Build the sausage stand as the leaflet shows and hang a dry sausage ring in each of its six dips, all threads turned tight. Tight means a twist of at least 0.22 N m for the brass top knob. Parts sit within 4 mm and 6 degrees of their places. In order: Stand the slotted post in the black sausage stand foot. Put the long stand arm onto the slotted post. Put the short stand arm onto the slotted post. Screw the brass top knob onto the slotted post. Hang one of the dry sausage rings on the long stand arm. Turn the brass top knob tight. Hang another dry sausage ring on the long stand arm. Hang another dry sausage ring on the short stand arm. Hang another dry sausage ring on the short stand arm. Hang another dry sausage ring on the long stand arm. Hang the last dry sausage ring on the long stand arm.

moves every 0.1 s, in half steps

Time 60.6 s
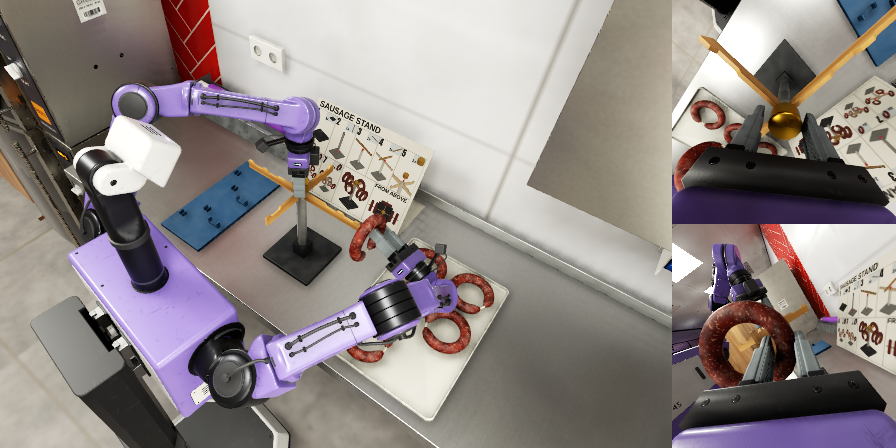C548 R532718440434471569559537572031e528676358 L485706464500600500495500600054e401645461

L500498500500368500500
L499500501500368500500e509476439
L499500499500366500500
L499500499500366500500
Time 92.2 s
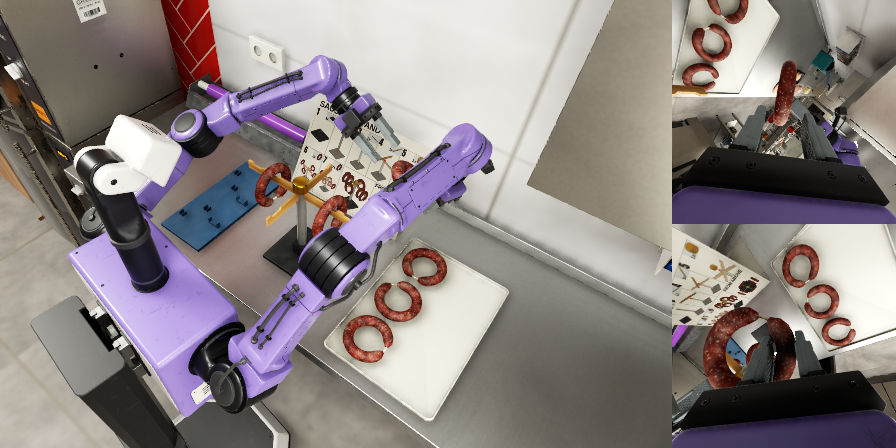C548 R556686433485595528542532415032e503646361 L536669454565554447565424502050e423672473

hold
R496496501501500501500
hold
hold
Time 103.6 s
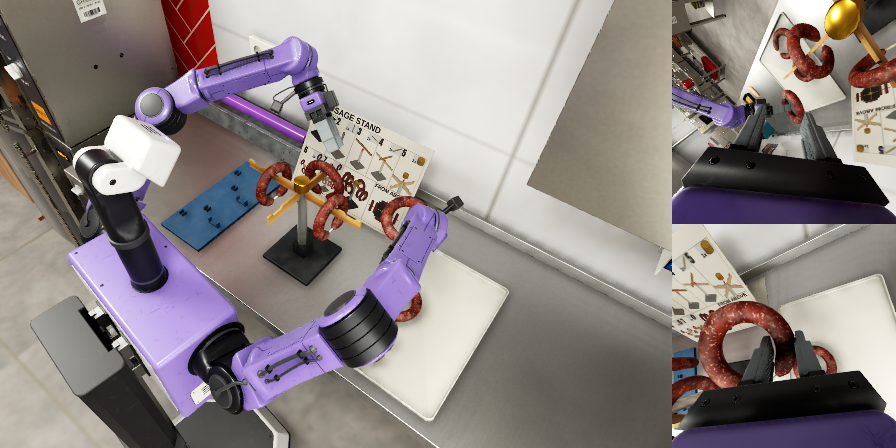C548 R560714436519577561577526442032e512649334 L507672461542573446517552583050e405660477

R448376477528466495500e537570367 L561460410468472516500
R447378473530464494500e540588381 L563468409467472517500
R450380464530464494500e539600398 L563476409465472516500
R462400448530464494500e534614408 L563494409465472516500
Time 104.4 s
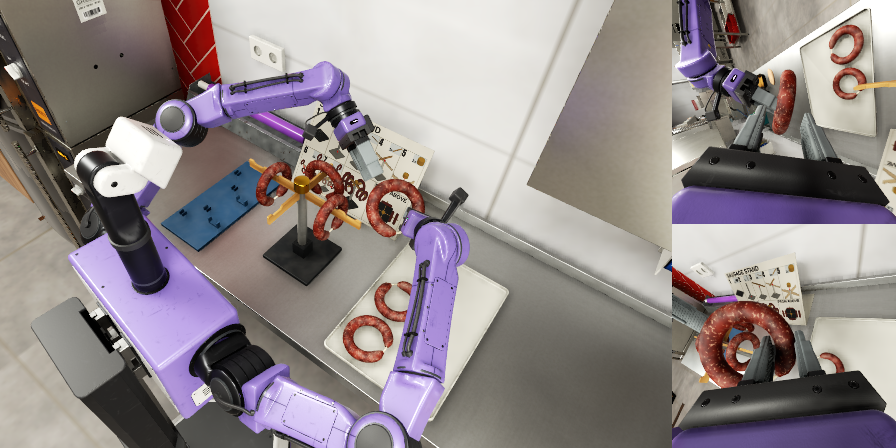C548 R550685422499556583593531480032e521678302 L526669434547562437486576563050e419659465

R497498506
L496498507499500499500
hold
hold
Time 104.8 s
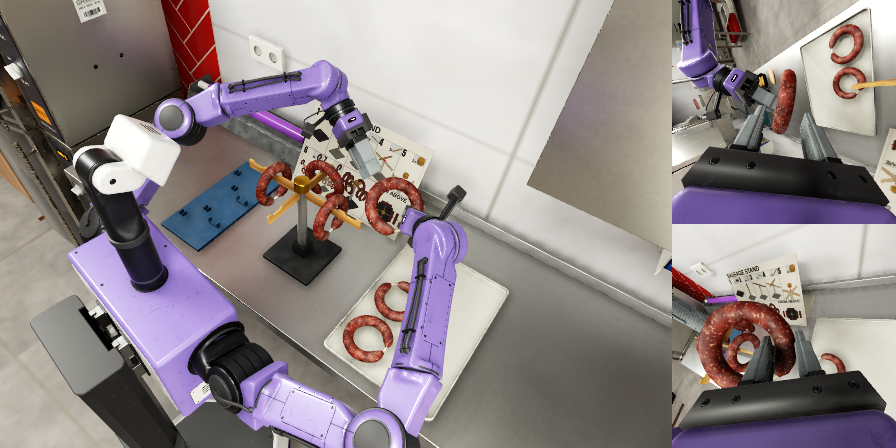C548 R549685423499556583593531480032e522678302 L525668436547561436486577563050e419659465

R503500494
R504500496
R501500499 L497500503
hold
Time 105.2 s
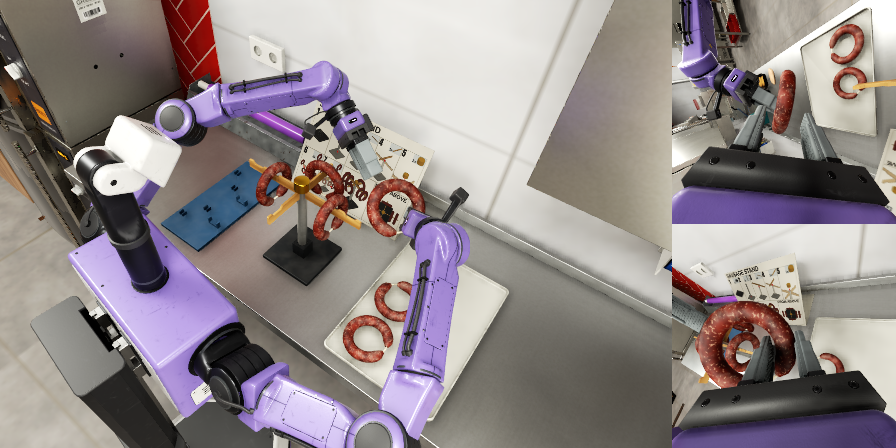C548 R550686422499556583593531480032e522678301 L525669436547561436486577563050e419659465

hold
hold
hold
L512516483499500499500
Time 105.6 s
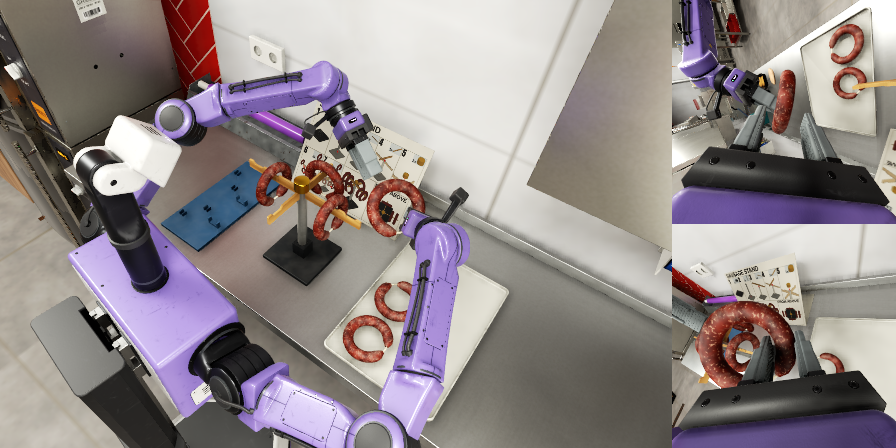C548 R550686422499556583593531480032e522678301 L525669435547561436486577563050e419659465

L522532468499500496500
L528540460
L524534464
L518522475
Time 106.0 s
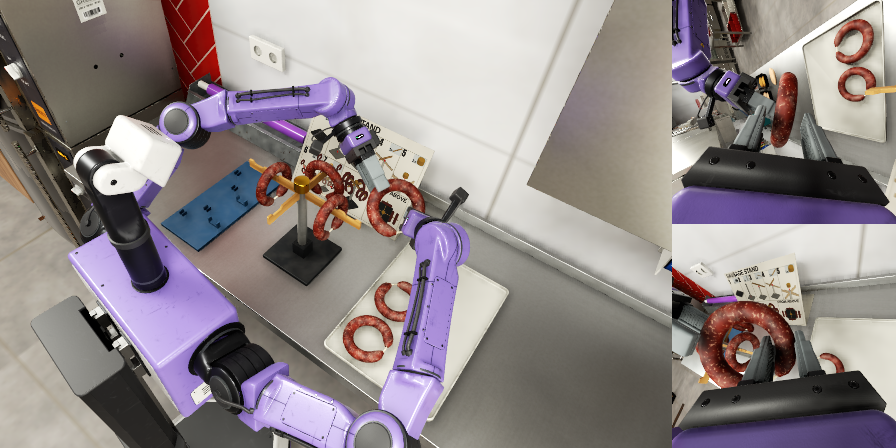C548 R550686422499556583593532480032e522678301 L530675429548560436487577563050e421660464

L510514485
L504506493
hold
hold
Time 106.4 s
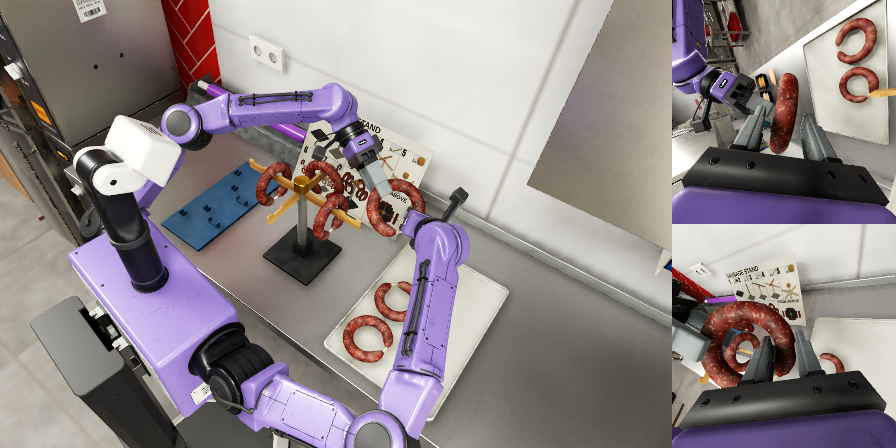C548 R550686422499556583593531480032e522678301 L531676428548560436488577562050e422661463

L499500499500500500460
L499500499500500500460
L497498500500500500470
hold
L499498501
hold
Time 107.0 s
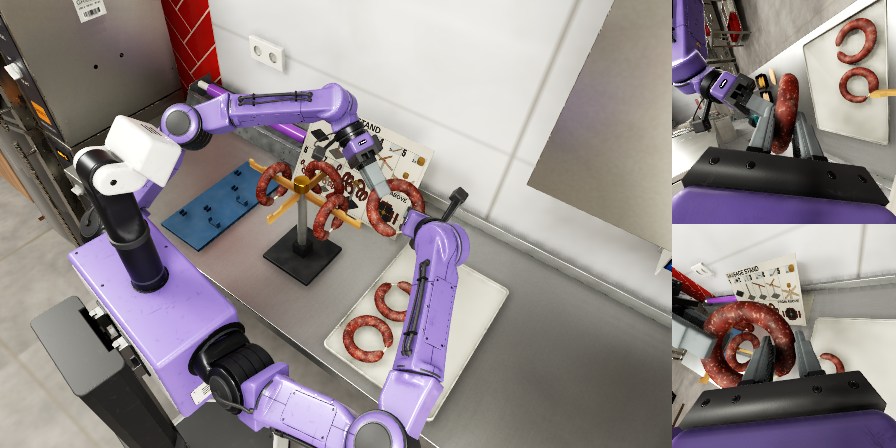C548 R550685422499556583593532480032e522678301 L531676428548560436487577563028e422661463

hold
hold
R500500500500500500514
hold
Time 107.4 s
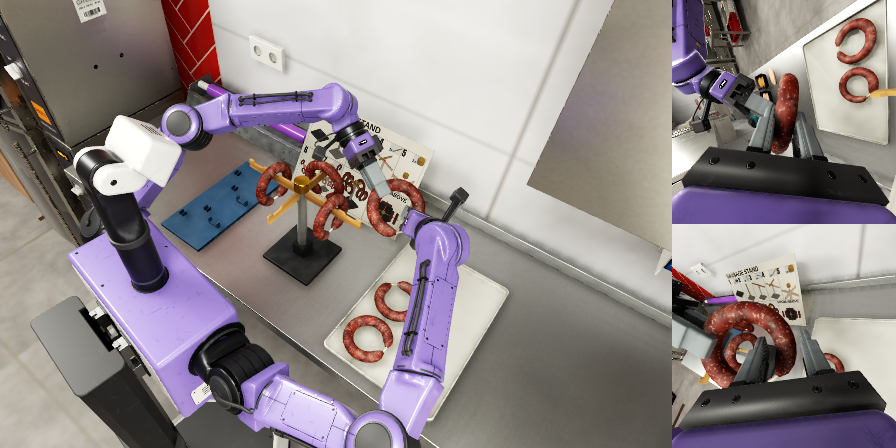C548 R550685422499556583593532480046e522678301 L531676428548560436487577563028e422661463

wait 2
R499500499
R499498496
R499494493e503512497
R498490486e503516494
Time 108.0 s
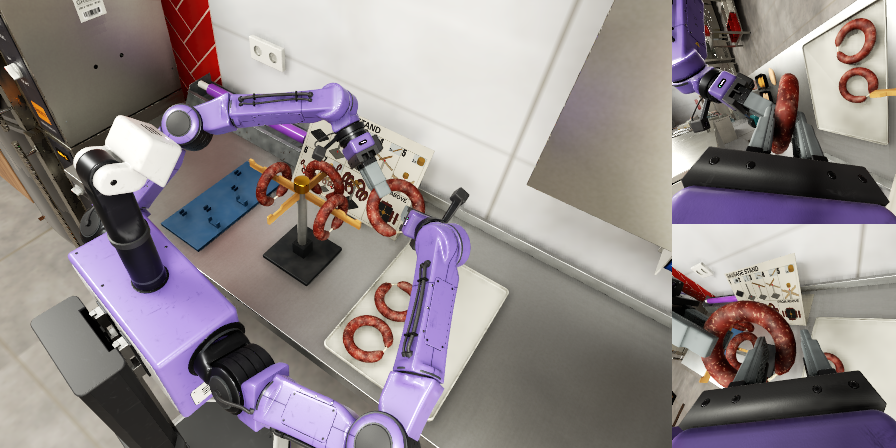C548 R550685422499556583593532480046e522679301 L531676428548560436487577563028e422661463

R500482473e503526489
R500472456e501532483
R514474435491498503500e502534485 L481496506506506497500
R533492415476498503500e503526492 L450490519516514496500
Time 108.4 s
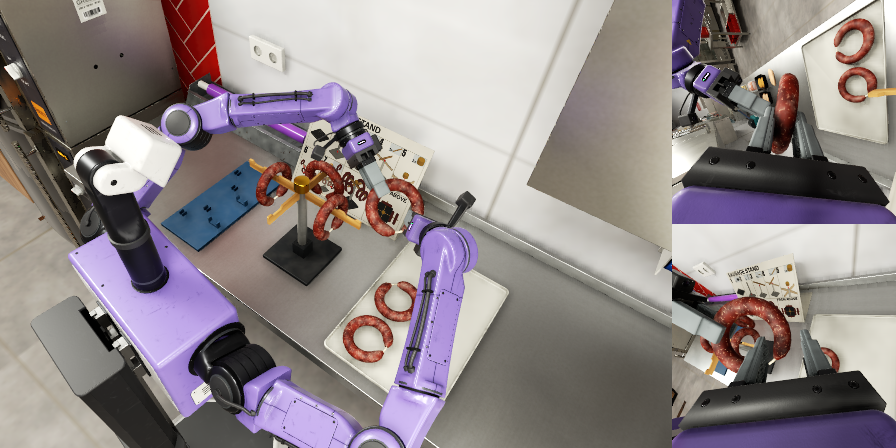C548 R551681413498558582593532479046e522684299 L530676428547561436489576564028e422661463

R557522406462498503497e506510503 L417492525524522494500
R570552413455498504500 L397502525530528494500
R573578429452498504500 L391518515533530494500
R571598447452498504500 L391526506533530494500e420480534
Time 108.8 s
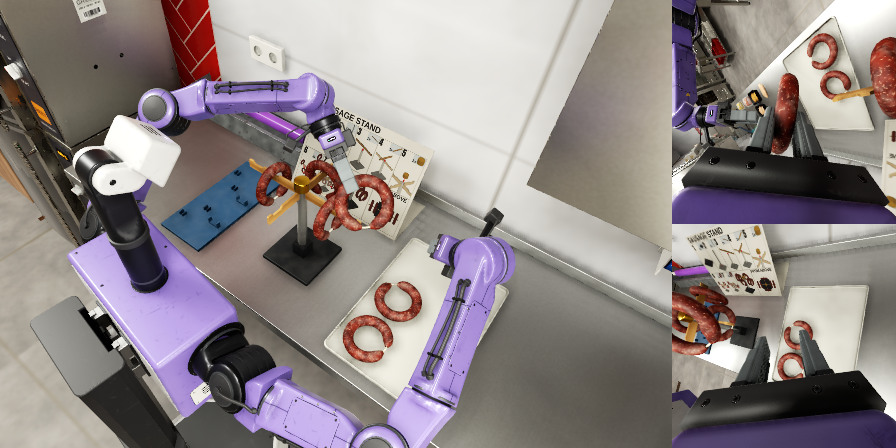C548 R563690398496577564592528473043e523685300 L512677432540570441503563578028e410655469

R565614464452500504500 L392534499533530494500
R554622482453500503500 L394538498533530494500
R538626500453498503500 L394540498533530494500
R522626515453498503500 L394542498531530495500
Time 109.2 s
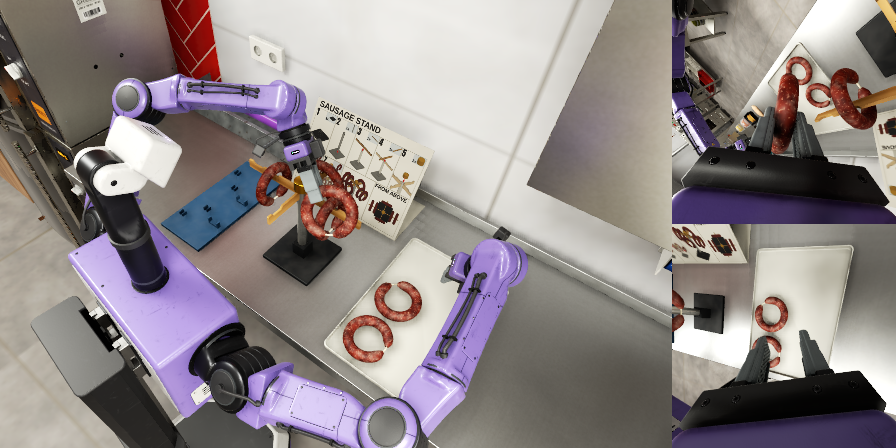C548 R572712396493591540592521467043e526681307 L494684431534580450520546587028e395653474

R507624531453498503500 L395544496531530495500
R496620542453500503500 L397546498533530494500
R486616549453498503500 L398548496533530494500
R478612553453498503500 L400548498533530494500e427510516
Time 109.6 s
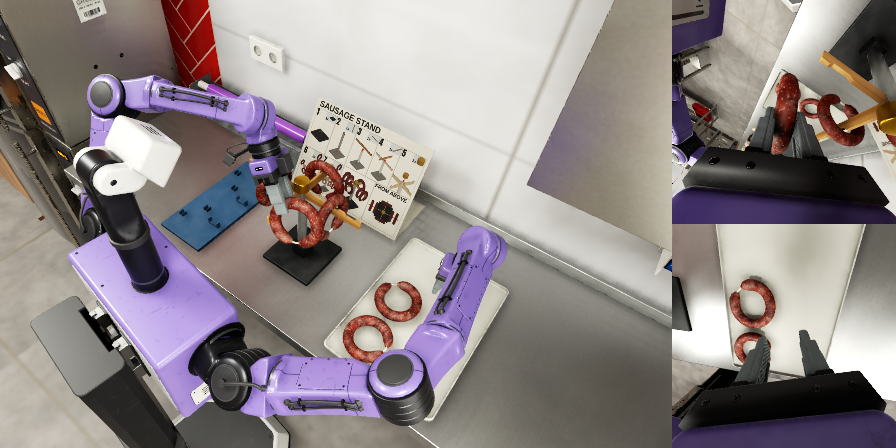C548 R572733403491599512592513463043e530677323 L476692430529588461537527589028e381652476

R470608558453498503500 L401550499533530494500
R467604561455500501500 L402552504533530494500
R463604560456500503500 L413554518531530495500
R464606553456498503500 L434552537531530495500
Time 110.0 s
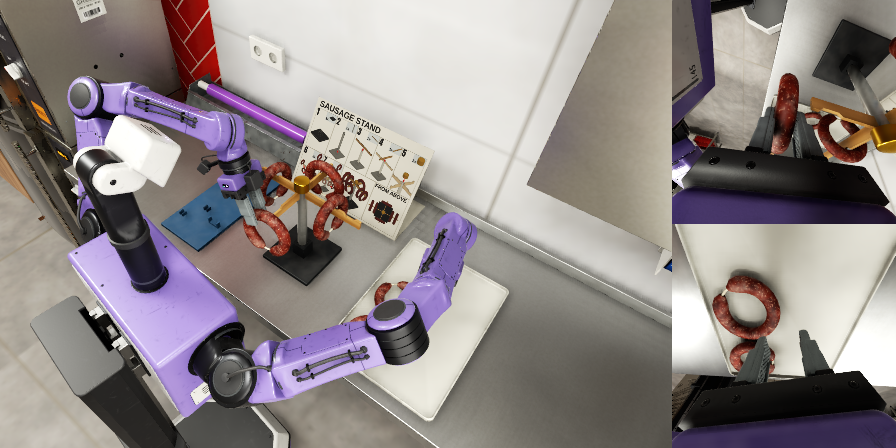C548 R566751413488598484592504461043e531677348 L459702432526593474554508584028e369655479

R470588539465498503500 L459540541526524495500
R484554523479498501500 L481524529
R494520508
hold
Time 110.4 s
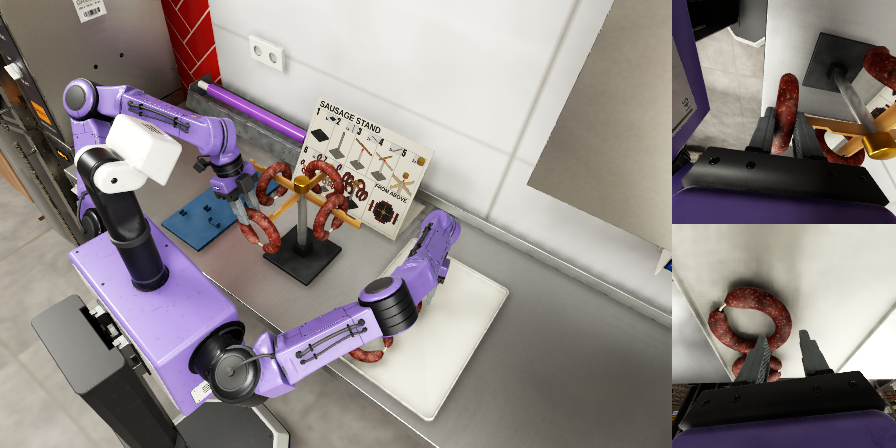C548 R563761417488595471592500461043e529684363 L456706437526594480561500580028e364658480

hold
hold
hold
hold
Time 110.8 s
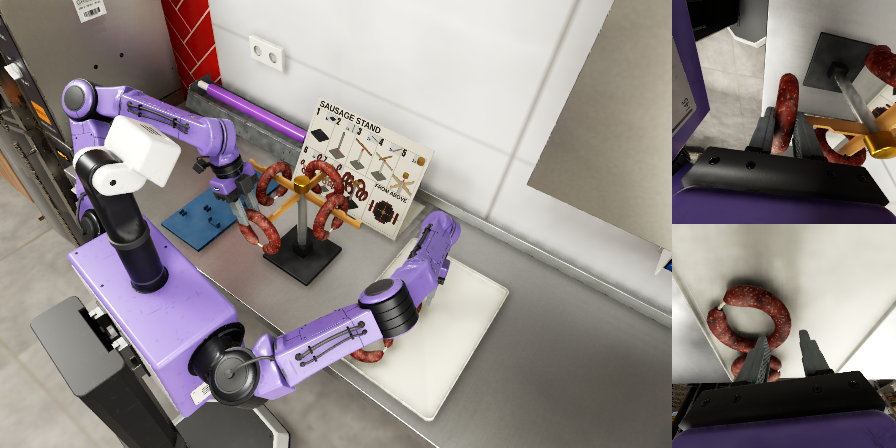C548 R563761417488595471592500461043e529683363 L456706436526595481560500580028e364658480

R498500504 L500500503
R498500504 L500500503
hold
hold
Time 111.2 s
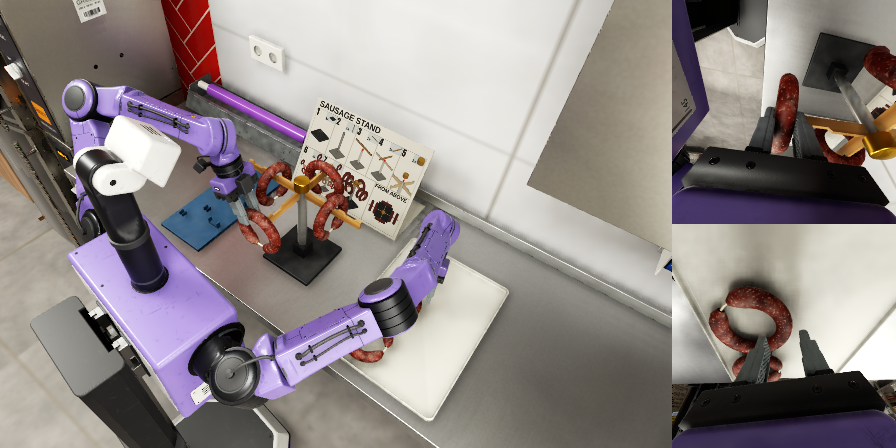C548 R563761417488595472592500461043e529684364 L456706437526595480560500580028e364658481

hold
R501524499e506518497 L513500523
R502546496 L528504545500502497500
R502560496 L540508564
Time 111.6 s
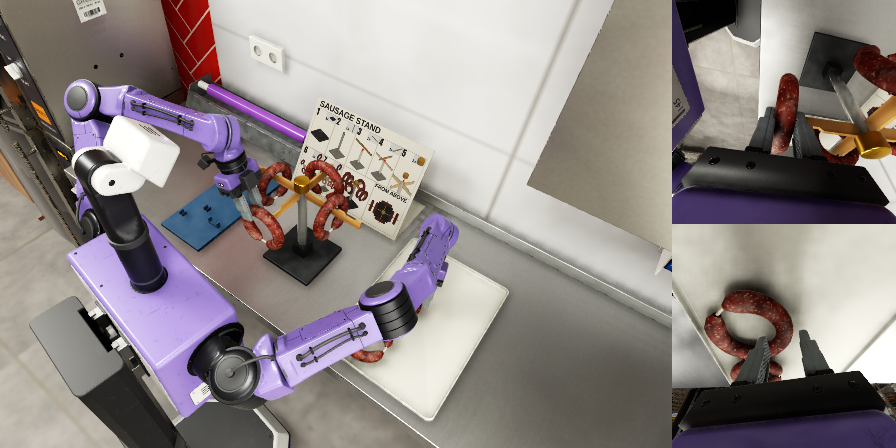C548 R563766417488595472592500461043e530686364 L458707442527594480561499579028e365659481

R503554500 L544512565
R501540501 L538512549e525512512
R499526501 L526514528e522510509
R499514499 L514514509
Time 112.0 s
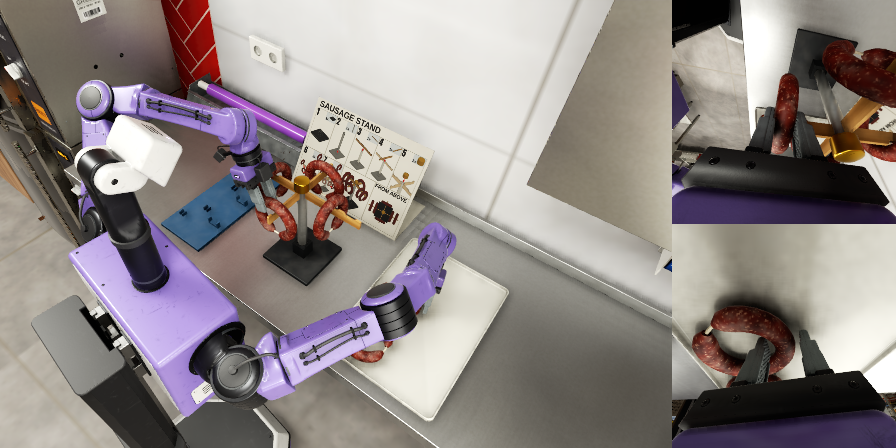C548 R563773417488595471592500461043e530690365 L465709450527594480561499579028e369661484

R499506499500500500460 L507512499
R499502499500502500460 L503510497
R500500500500502500468 L501508499500498500513
hold
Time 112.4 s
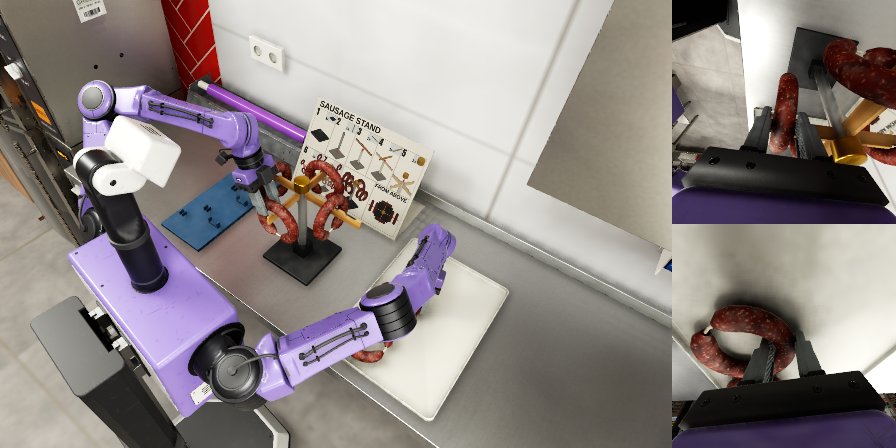C548 R563773417488595471592500460032e530691365 L466711450527594481561499579041e370661484

hold
hold
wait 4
R500500497 L500498497
hold
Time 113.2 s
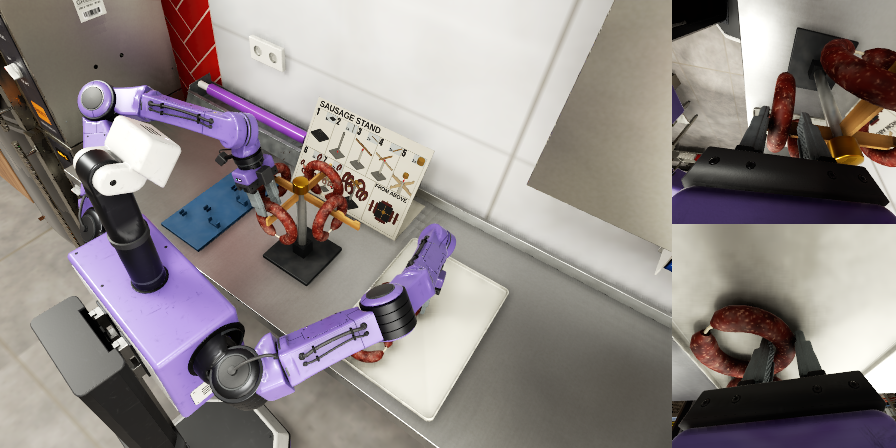C548 R563773417488595471592500460032e530691365 L466711450527594481561499580041e370661484

hold
hold
R499476499
R499448499500502500500
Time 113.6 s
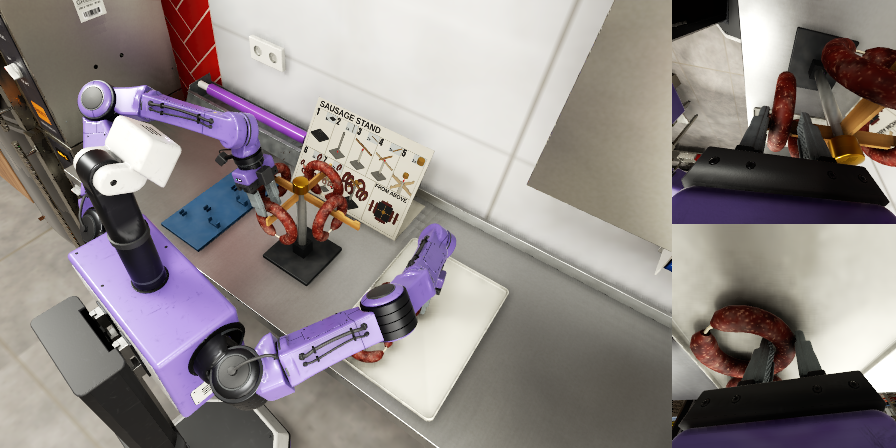C548 R563771417488595472592500460032e530690365 L466711449527594481561499580041e370661484

R490422495496516504500
R479414489491530511500 L496494501
R469412485488540514500 L488468505
R467412482488542517500 L484440512499498501509
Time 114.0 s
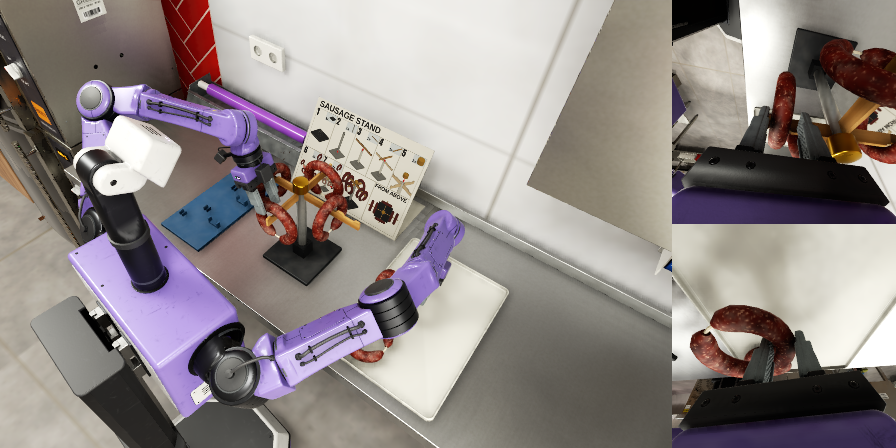C548 R560757415478593470583502445032e529683363 L465708450527594481561499580041e370661484

R462414480488544517500 L487424512490488504500
R462414480487544518500 L497426508481476506500
R461414482485544516500 L513434502476468509500
R461414484487544515500 L527440500473466509500e526482490
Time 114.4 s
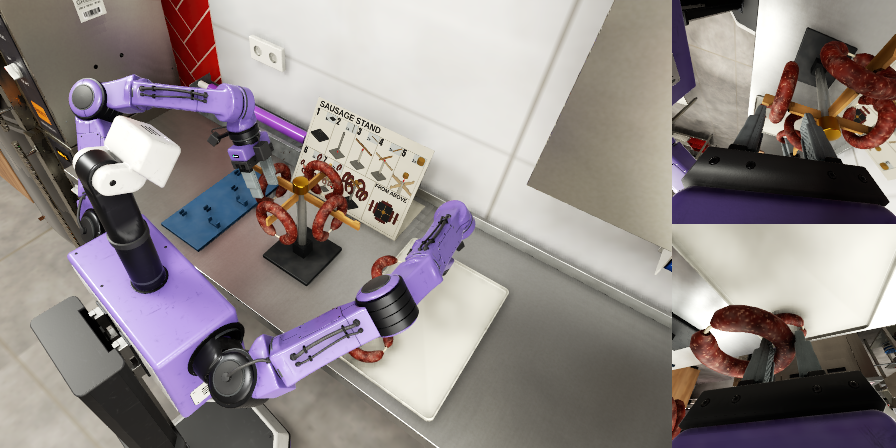C548 R553741412461588472565504424032e528676360 L465695451527593474548510587050e368658481

R461414484487544515500 L540446496471464510500
R461414484488544517500 L545450496473464509500
R459414486487544518500 L548452493473464509500
R459414486488544517500 L553454492473464509500
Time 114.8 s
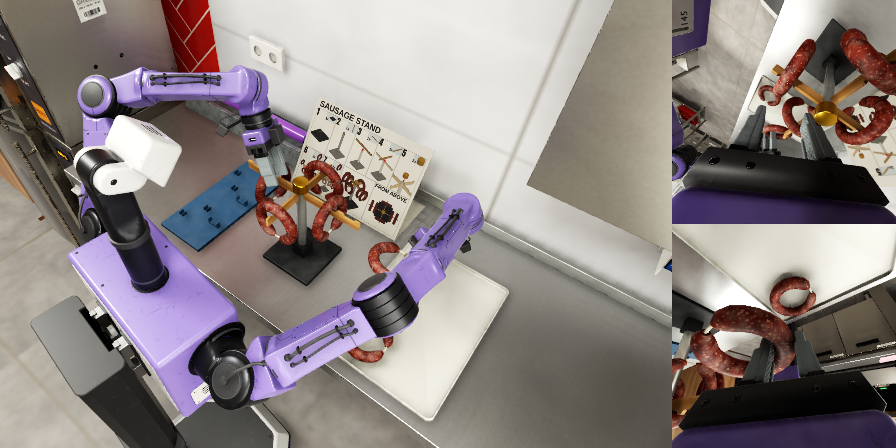C548 R546726409447582478542503409031e525669356 L473686451528589464527528592050e375654479

R459414486488544517500 L554456491473464509500
R459414489488544517500 L557460491473464509500
R461414490488544517500 L557462491474464508500
R459414491488542517500 L558464489474464508500
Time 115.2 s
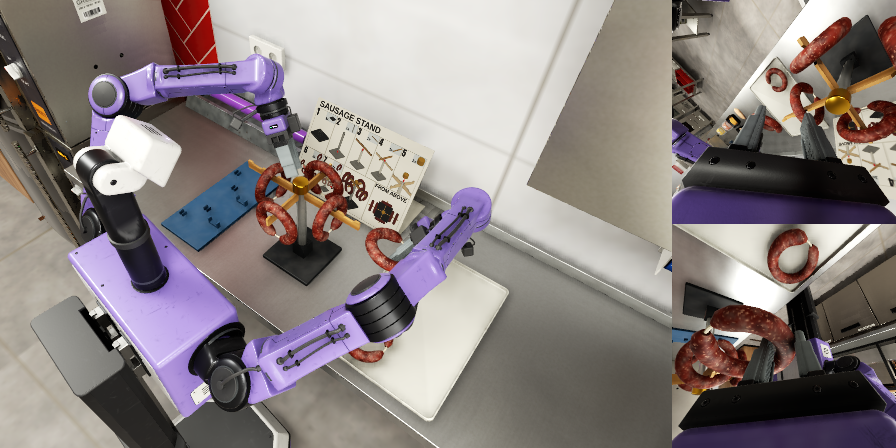C548 R539711407435575488516499401031e522661350 L483679449531584457504544590050e383651475

R461414493488542517500 L560464491474464508500
R459412494488544517500 L561466489471464507500
R462412497488544517500 L563468488471464507500
R462412500488544517500 L564470487473464509500
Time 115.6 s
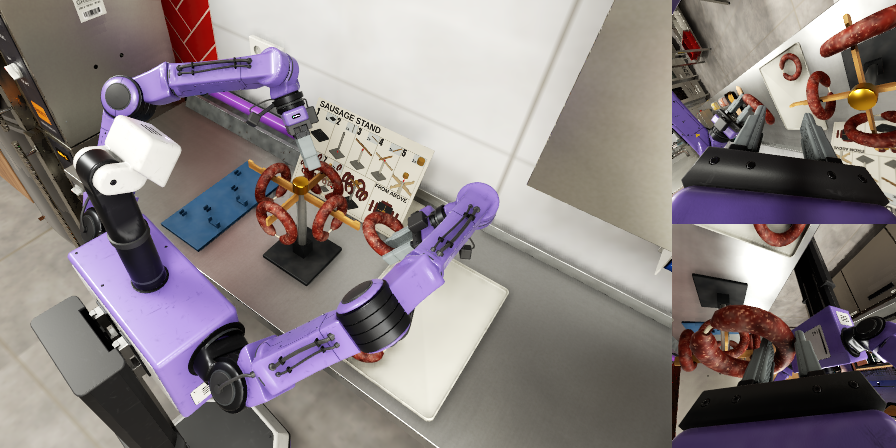C548 R532696406427569502490492401031e518655342 L494673447537578450483558579050e391649472

R462412503488544517500 L564472487474466508500
R463412504488544517500 L564474487474464508500
R464414509488542517500 L566476485471464507500
R467416517490542515500 L564478484471464507500
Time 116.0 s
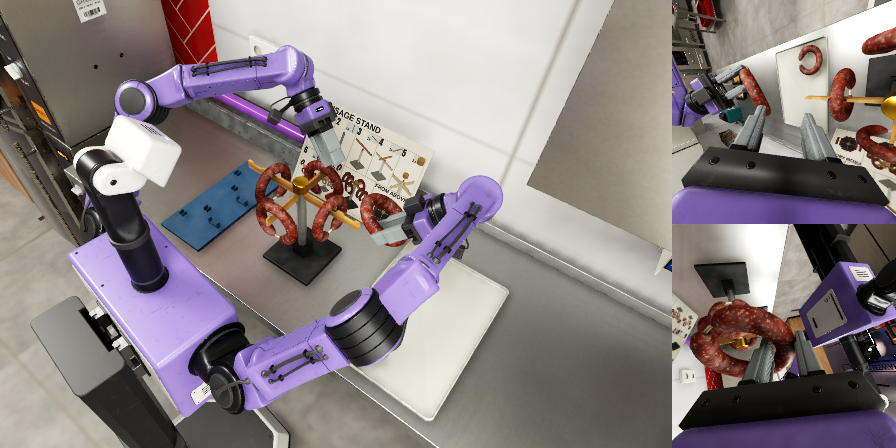C548 R526681407423562517466482408031e514650335 L506669445544572447463569563050e399649468

R478430535490542515500 L566482483473464509500
R493450551490544515500 L566486483474464508500
R518492546490542515500 L567492481474464508500
R537524531491540514500 L569498480471464507500e536510483
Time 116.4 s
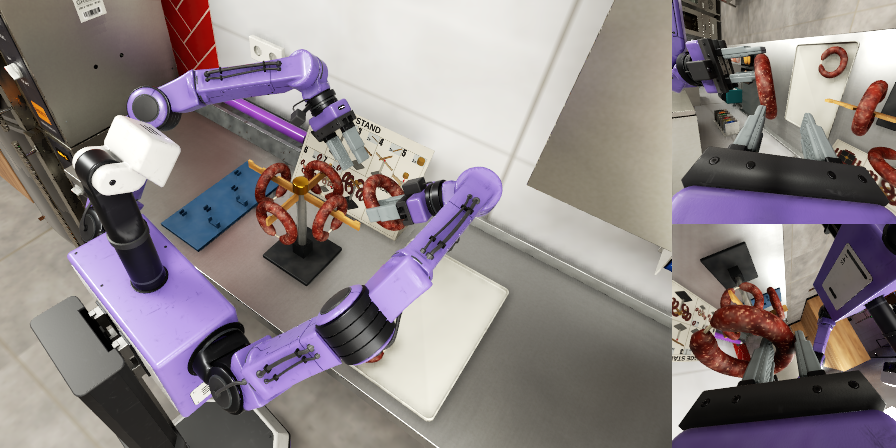C548 R525674415425557533445472421031e511648334 L518666442552566446448575541050e407649464

R536534513493528510500 L565508475473464509500e532508484
L558514471474466508500
L536512477484476504500
L515506489
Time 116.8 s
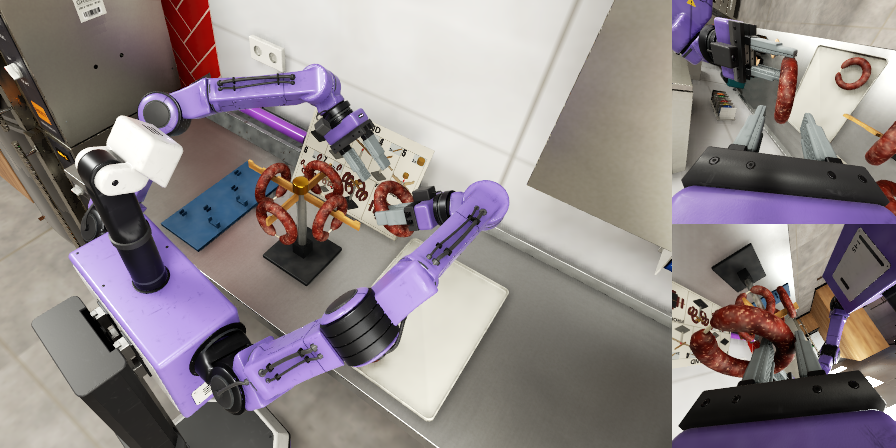C548 R530678415426555538439468428031e511648334 L527668437559561447439576520050e412651461

R494498500501500499500
L497500503500500500500
L499500501
hold
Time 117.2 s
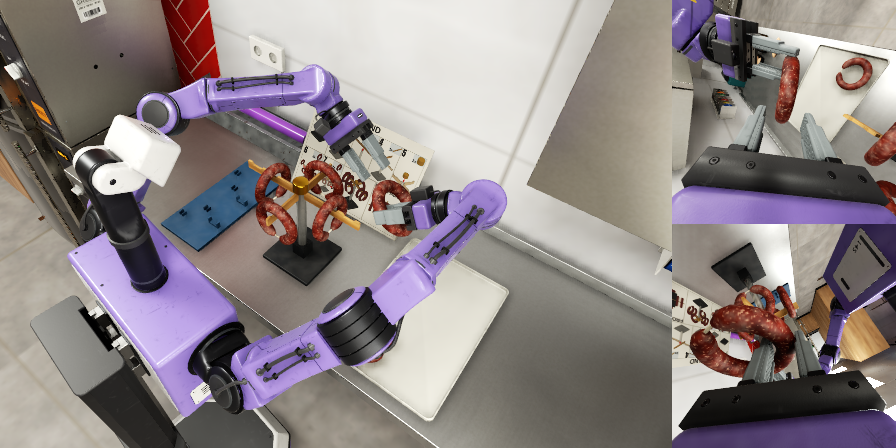C548 R529678416426555538439469428031e511648334 L527668438559561447439577519050e412650461

hold
hold
L496498498
R497496500
